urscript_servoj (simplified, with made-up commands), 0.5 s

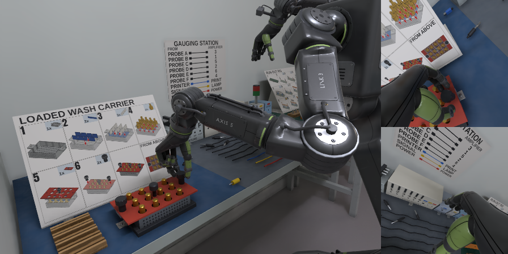R joints 111 11 -86 106 -105 95 -86, 423 51 363, 0 0 -100, 100 0 0, 96, tips 15 -12 123, 21 106 124, 4 106 125, -13 107 122, -28 104 102. L joints -45 25 65 117 58 -79 -14, 143 553 76, -17 -6 -98, -92 -34 18, 35, tips 16 -22 124, 24 -72 125, 7 -72 125, -10 -40 66, -21 -39 59. Torso joints 470. Base. Camera -444 750 394, 89 -36 -29, -39 -92 -6
right: servoj([1.9350, 0.1884, -1.4977, 1.8558, -1.8305, 1.6653, -1.4964])
right: rq_move(0)
right: set_thumb([0.015, -0.012, 0.123])
right: set_index([0.021, 0.106, 0.124])
right: set_middle([0.004, 0.106, 0.125])
right: set_ring([-0.013, 0.107, 0.122])
right: set_little([-0.028, 0.104, 0.102])
left: servoj([-0.7827, 0.4284, 1.1287, 2.0444, 1.0190, -1.3871, -0.2461])
left: rq_move(163)
left: set_thumb([0.016, -0.022, 0.124])
left: set_index([0.024, -0.072, 0.125])
left: set_middle([0.007, -0.072, 0.125])
left: set_ring([-0.010, -0.040, 0.066])
left: set_little([-0.021, -0.039, 0.059])
set_torso([0.470])
set_base([0.000, 0.000, 0.0000])

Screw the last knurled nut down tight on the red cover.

right: servoj([1.9349, 0.1866, -1.4982, 1.8542, -1.8308, 1.6652, -1.4964])
left: servoj([-0.5252, 0.3180, 1.0265, 2.1993, 0.3460, -1.7298, 0.7492])
left: rq_move(161)
left: set_thumb([0.015, -0.022, 0.124])
left: set_middle([0.006, -0.072, 0.125])
left: set_little([-0.022, -0.039, 0.059])
set_base([0.000, 0.000, -0.0002])
